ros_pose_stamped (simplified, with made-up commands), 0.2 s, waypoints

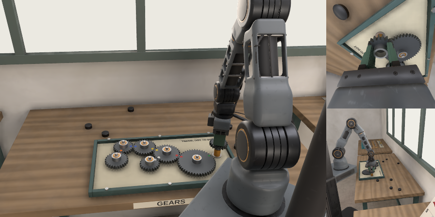R 266 -234 88, -1 2 -100, -41 91 2, 32. Base. Camera -56 577 710, 50 -70 -51, -81 -59 2
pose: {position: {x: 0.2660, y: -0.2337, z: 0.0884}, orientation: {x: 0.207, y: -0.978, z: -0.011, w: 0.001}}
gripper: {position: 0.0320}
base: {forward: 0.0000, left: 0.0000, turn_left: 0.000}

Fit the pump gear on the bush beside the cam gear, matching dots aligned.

pose: {position: {x: 0.2676, y: -0.2375, z: 0.0712}, orientation: {x: 0.207, y: -0.977, z: -0.046, w: 0.006}}
gripper: {position: 0.0000}
base: {forward: -0.0011, left: 0.0000, turn_left: 0.000}
